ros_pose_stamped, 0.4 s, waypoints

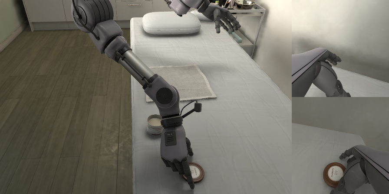R 479 -268 18, 36 17 -92, 39 -92 -1, 71, tips 15 -12 123, 26 104 124, 5 44 74, -11 40 66, -27 38 60. L 325 360 227, 68 -32 -66, -42 -91 2, 96, tips 15 12 123, 26 -105 124, 5 -106 125, -16 -106 122, -40 -102 103. Base. Camera 631 -699 603, -47 65 -59, 81 58 0
right_pose: {position: {x: 0.4793, y: -0.2678, z: 0.0175}, orientation: {x: -0.960, y: -0.196, z: -0.196, w: 0.047}}
right_gripper: {position: 0.0713}
right_thumb: {thumb_x: 0.0150, thumb_y: -0.0123, thumb_z: 0.1230}
right_index: {index_x: 0.0258, index_y: 0.1044, index_z: 0.1245}
right_middle: {middle_x: 0.0050, middle_y: 0.0437, middle_z: 0.0743}
right_ring: {ring_x: -0.0113, ring_y: 0.0400, ring_z: 0.0664}
right_little: {little_x: -0.0271, little_y: 0.0377, little_z: 0.0596}
left_pose: {position: {x: 0.3255, y: 0.3603, z: 0.2267}, orientation: {x: 0.892, y: -0.191, z: 0.399, w: 0.095}}
left_gripper: {position: 0.0960}
left_thumb: {thumb_x: 0.0150, thumb_y: 0.0120, thumb_z: 0.1231}
left_index: {index_x: 0.0259, index_y: -0.1054, index_z: 0.1244}
left_middle: {middle_x: 0.0050, middle_y: -0.1062, middle_z: 0.1253}
left_ring: {ring_x: -0.0161, ring_y: -0.1064, ring_z: 0.1217}
left_little: {little_x: -0.0397, little_y: -0.1020, little_z: 0.1032}
base: {forward: 0.0000, left: 0.0000, turn_left: 0.000}

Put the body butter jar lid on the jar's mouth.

right_pose: {position: {x: 0.4792, y: -0.2674, z: 0.0063}, orientation: {x: -0.960, y: -0.195, z: -0.195, w: 0.047}}
right_gripper: {position: 0.0714}
right_thumb: {thumb_x: 0.0150, thumb_y: -0.0120, thumb_z: 0.1231}
right_index: {index_x: 0.0259, index_y: 0.1044, index_z: 0.1244}
right_middle: {middle_x: 0.0050, middle_y: 0.0433, middle_z: 0.0743}
right_ring: {ring_x: -0.0111, ring_y: 0.0396, ring_z: 0.0664}
right_little: {little_x: -0.0270, little_y: 0.0375, little_z: 0.0600}
left_pose: {position: {x: 0.3253, y: 0.3602, z: 0.2265}, orientation: {x: 0.892, y: -0.191, z: 0.399, w: 0.095}}
